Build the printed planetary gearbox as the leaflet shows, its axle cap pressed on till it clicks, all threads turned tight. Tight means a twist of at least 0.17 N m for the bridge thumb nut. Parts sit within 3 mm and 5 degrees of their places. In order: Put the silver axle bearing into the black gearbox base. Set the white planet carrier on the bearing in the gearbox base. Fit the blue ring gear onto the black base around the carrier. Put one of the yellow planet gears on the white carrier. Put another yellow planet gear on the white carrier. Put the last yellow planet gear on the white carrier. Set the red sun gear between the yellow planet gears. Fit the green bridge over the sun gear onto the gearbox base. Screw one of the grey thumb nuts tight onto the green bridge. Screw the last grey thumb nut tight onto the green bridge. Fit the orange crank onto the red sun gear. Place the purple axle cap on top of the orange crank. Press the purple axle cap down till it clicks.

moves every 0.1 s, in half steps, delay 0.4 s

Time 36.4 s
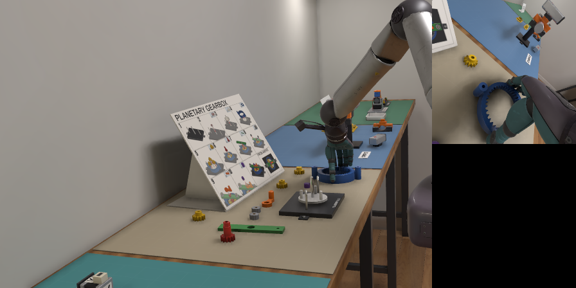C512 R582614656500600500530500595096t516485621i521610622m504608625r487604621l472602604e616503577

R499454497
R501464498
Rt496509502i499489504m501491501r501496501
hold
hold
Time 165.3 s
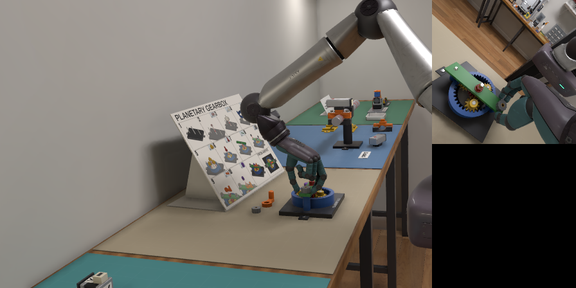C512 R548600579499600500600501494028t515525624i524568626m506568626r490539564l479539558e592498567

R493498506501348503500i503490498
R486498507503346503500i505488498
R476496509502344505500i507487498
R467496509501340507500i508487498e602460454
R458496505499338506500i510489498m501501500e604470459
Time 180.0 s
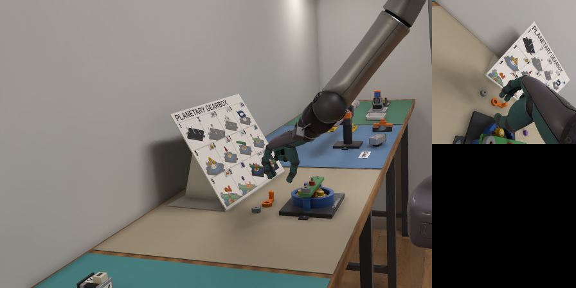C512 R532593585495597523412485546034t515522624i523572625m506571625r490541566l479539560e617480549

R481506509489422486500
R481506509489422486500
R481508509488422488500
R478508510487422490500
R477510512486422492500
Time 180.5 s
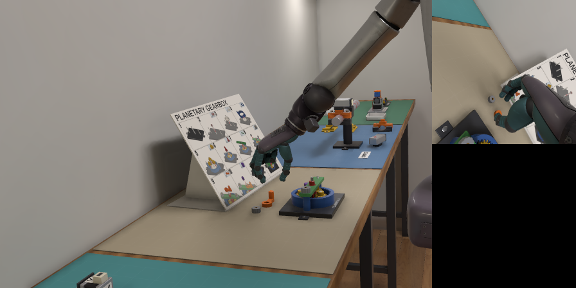C512 R527594587496599515400497494034t515522624i523572625m506571625r490541566l479539560e612483555

R475512511488422492500
R474516510490422493500
R472518509491424496500
R474526510493432497500
R479530508496444498500
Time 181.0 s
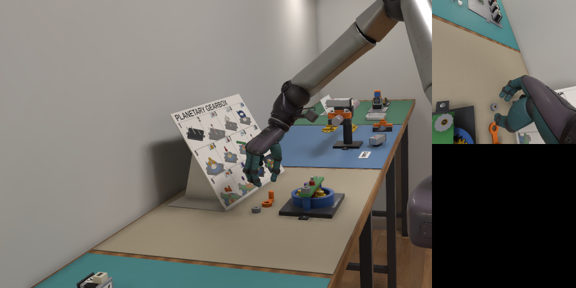C512 R523596589498600505418502442034t515522624i523572625m506571625r490541566l479539560e604495568

R487524505498464499500
hold
hold
R501500498
R501500498
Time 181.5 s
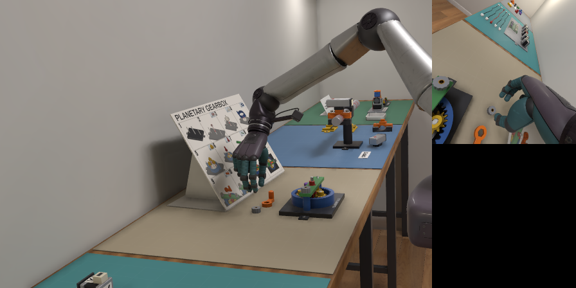C512 R517601591500600500454500411034t515522624i523572625m506571625r490541566l479539560e593510577

hold
R501504498
R501510498
R501522498
R501536498
R501548498
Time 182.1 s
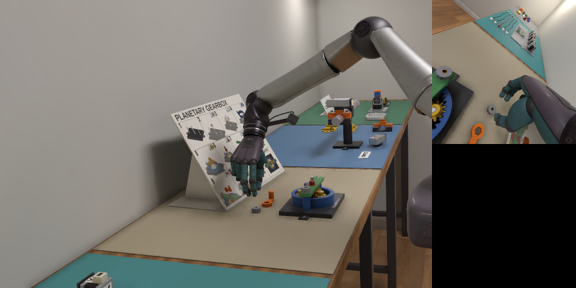C512 R517602591500600500459500409034t515522624i523572625m506571625r490541566l479539560e592511578

R501552498
R501548498
R501538498
R501524498
hold
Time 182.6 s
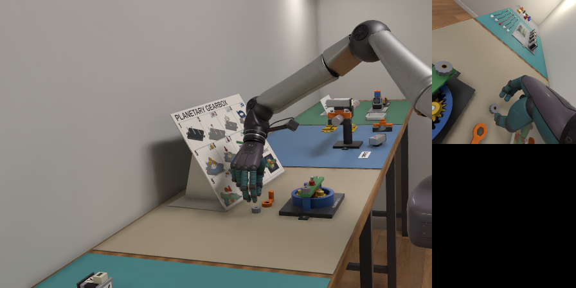C512 R517608591500600500459500409034t515522624i523572625m506571625r490541566l479539560e591515580

R501502498
hold
hold
Rt500504500i500496500m500495500
hold
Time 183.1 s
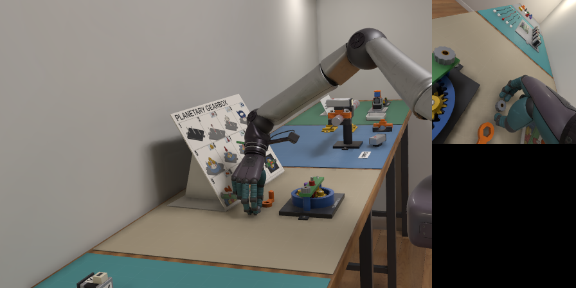C512 R516615591500600500459500409034t515522624i523572625m506571625r490541566l479539560e590518581

Ri500496500m500495500
Rt500503500i500496500m500495500
Ri500496500m500495500
Rt500503500i500496500m500495500
Rt500503500i500496500m500495500
Rt500499500i500496500m500499499
Ri500495500m500500499
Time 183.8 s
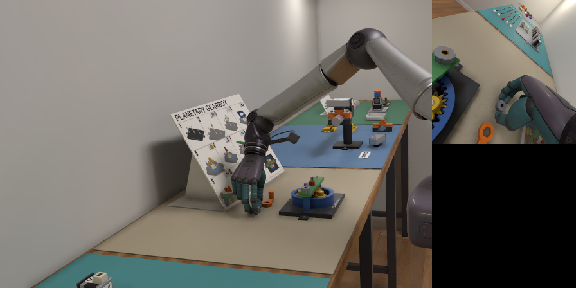C512 R516615591500600500459500409024t515527624i523566625m506564625r490541566l479539560e590517581

Rt500504500i500499500m500497499
Rt501511498i500498499m500495499r500500498l500500498
Rt501513497m500494498r500500497
R501498498t501511497i499497498l501500497
R501492498i499495499m500493498r500500497
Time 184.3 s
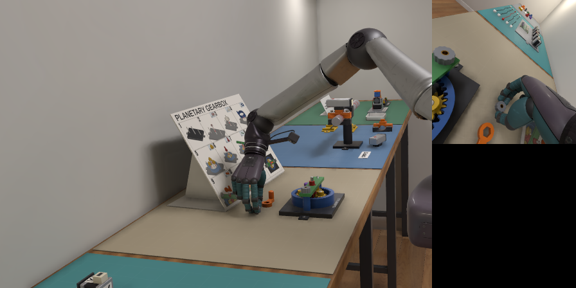C512 R516615591500600500459500409020t515526624i524561626m506561625r490541566l479539560e590517581

R501486498t501510498r500500497l501500497
R501474498t501511498
R501466498i499495498m499493497r500500497l500500498
R501458498t501512497l500500498
R503458499r500501497l500500498
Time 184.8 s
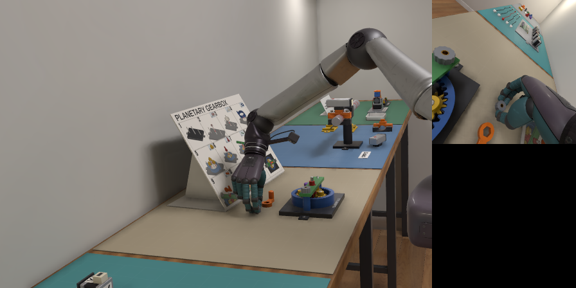C512 R516614591500600500459500409017t515529624i524562625m507560626r490541562l479539557e590517581

R503468499t500513496l500501498
hold
Ri499494499m500493497r500501499l500501499
Rl500501499
Rt500513496i499494498r500501499
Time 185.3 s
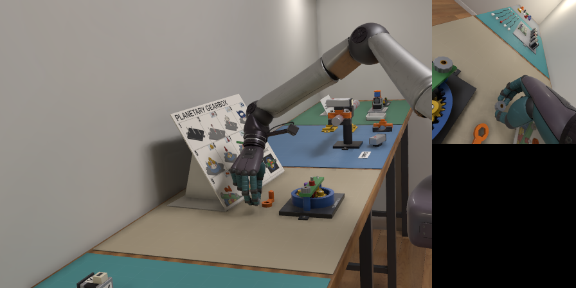C512 R516607591500600500459500409017t516529625i524561625m506559626r490541558l479540553e591513579

Rm499492497r499501499l500501499
R504488500500498500500t501514496
R510470502500496500500t501515496
R526450510502490501500m500492496
R551440519502482501500
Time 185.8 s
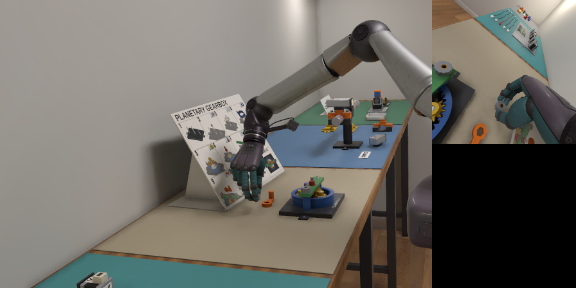C512 R516606591500600500459500409017t515528624i524561625m506559626r490542556l478541551e592513579

R581444530500470500500
R606452542499456502500
R626466551499444502500
R635478555499436502500
R639490557499436502500
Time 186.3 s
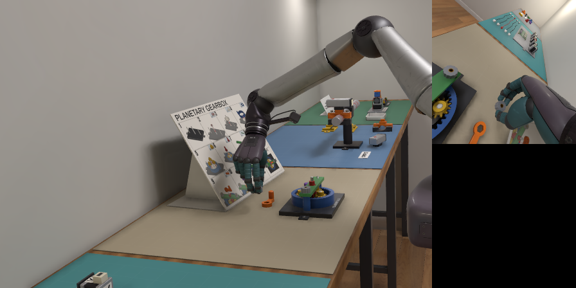C512 R521599593500600501464500407016t516529624i524561625m506559625r489543556l478542551e596509577

R635498555497440501500
R617506547498450499500
R592514535498464499500
R560516523500478500500
hold
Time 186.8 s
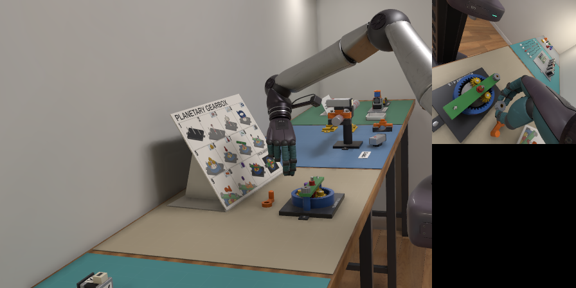C512 R546594603498600500503500400016t516529624i524561625m506559625r489543556l478542551e605508579

R514506504
hold
hold
Rt499515496
hold
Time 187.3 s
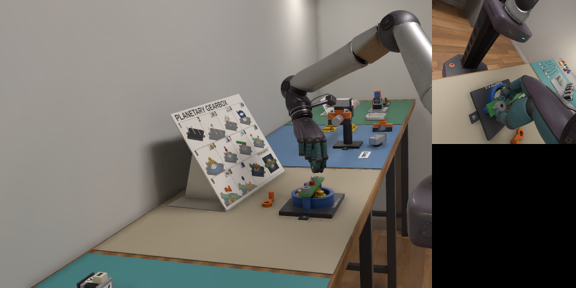C512 R561596610497600498523499403016t516529624i524561625m506559625r489543556l478542551e609509580

R500502496
R500506496503500499500
R500512496
R502514496
R502512496500500500500
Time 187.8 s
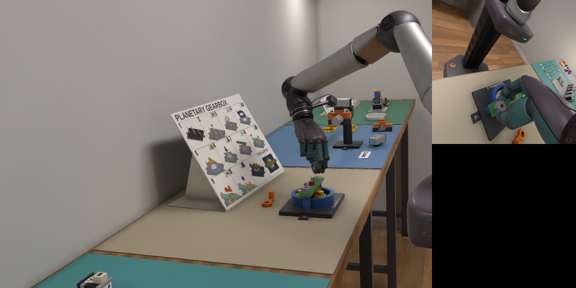C512 R561596610497600498523499403017t515529624i524561625m506559625r489543556l478542551e609509581

R503510497
hold
R501502498
hold
hold
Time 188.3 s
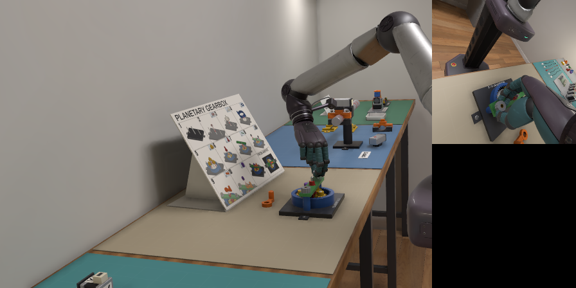C512 R561599609498600499523500403017t515529624i524561625m506559625r489543556l478542551e609509581

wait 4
R501500498501548498500
R501500498502596495500t501515496m500491496
R501500498502636495500e558456474
R500498500499648497500
R500498500500652500500
R503498499499654502500
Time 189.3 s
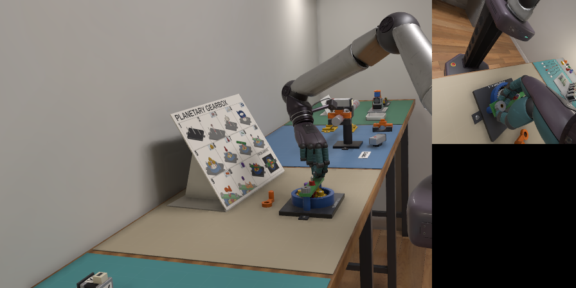C512 R561599609498600500513500401017t514529624i524561625m506559625r489543556l478542551e611508581

R503498499501656503500
R503498499501656503500
R503498497502656501500
R503498497500654500500t503515496i499496499
R503500497500654500500
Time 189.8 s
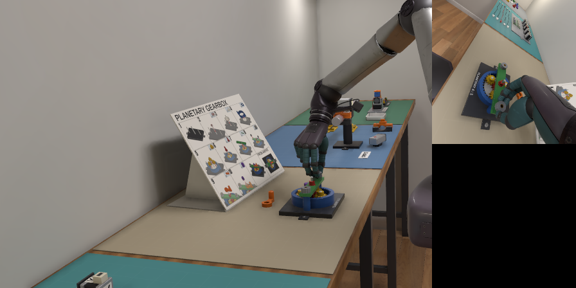C512 R560599609501600500422501437017t514528624i524560625m507559625r489543556l478542551e624496570

R504500495500648500500
R504498495502620501500
R502498495503586499500
R502500495503558499500
R501500494501546498500
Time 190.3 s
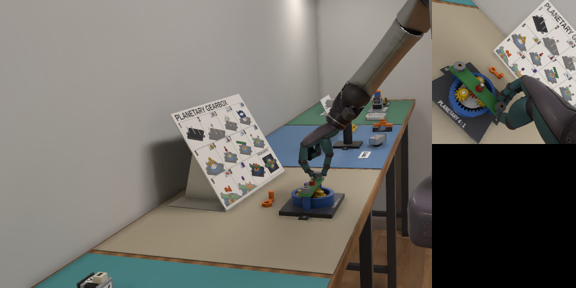C512 R561599610500600499408501538017t514528624i523561625m507559625r489543556l478542551e622482553

R501500494500542500500
R501500494500542500500
R501500494500540500500
R501500494501540498500
R501500494501538498500
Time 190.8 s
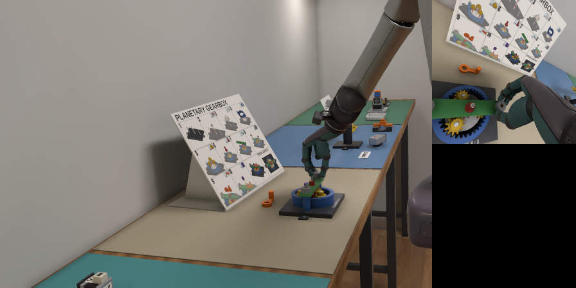C512 R561599610500600500442500582017t515529624i524561625m507560625r489543556l478542551e608478543

R499500493500538500500
R499500493500538500500e374534420
R498500495500538500500i499494498m499489495
R498500495501538498500e376556420
R498500495501538498500
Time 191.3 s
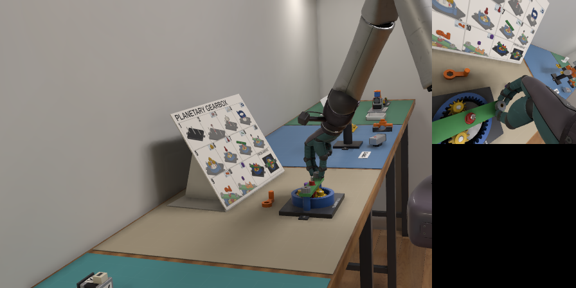C512 R561599610500600500468500595017t515529624i524562625m507560625r489543556l478542551e588479531

R498498495501538498500
R498500495500550500500e382596416
R498500495498566499500e371630411
R500498496500582500500
R497498497499602497500
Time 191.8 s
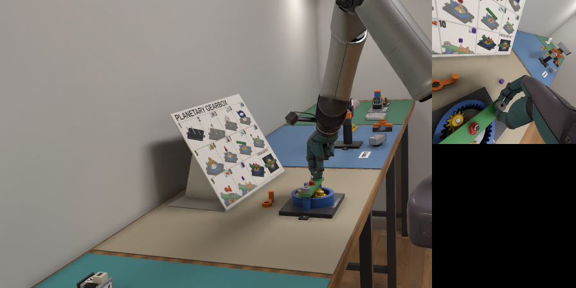C512 R561599610500600500494500600016t515530624i524562625m506560625r489543556l478542551e564489516

R497498497501622498500
R497498497501640498500
R497498497501650498500
R499498497499654497500
R499498497499654497500e490572627
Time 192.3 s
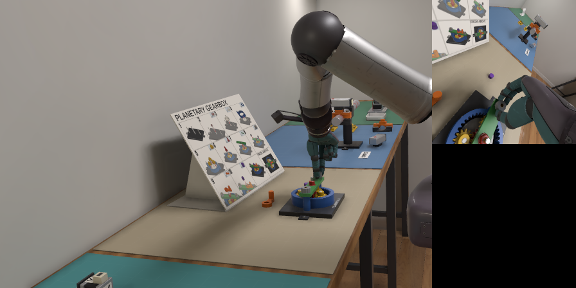C512 R561599610499600500545501590017t515529624i524562625m506560625r489543556l478542551e540520501

R499498497498654499500
R499500497498654499500e524510649
R501498498498628499500e534474632
R500498500498584499500
hold
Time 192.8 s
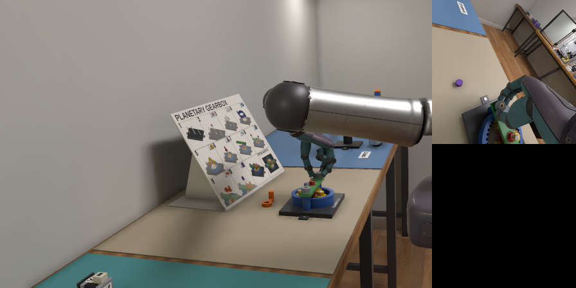C512 R561599610500600501600500508017t515530624i524562625m506560625r489543556l478542551e533542518

hold
hold
R501498498
Rt501510497i499495499m500491496
Rt500503499i500498500m500497499
